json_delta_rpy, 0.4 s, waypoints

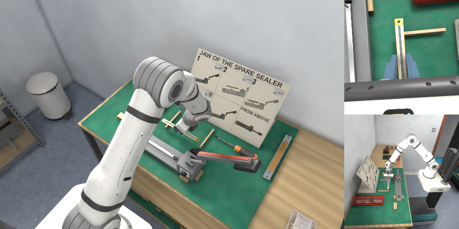R 578 72 66, 3 48 -88, 100 -6 0, 17. Base. Camera 31 -288 978, 51 36 -78, 55 -84 -3

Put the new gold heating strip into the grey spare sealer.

{"arm": {"position": {"x": -81.0, "y": 54.2, "z": 8.7}, "rotation": {"roll": 0.0, "pitch": 0.0, "yaw": 0.6}, "grip": 0.10}, "base": {"forward": -0.5, "left": 0.0, "turn_left": 0.0}}
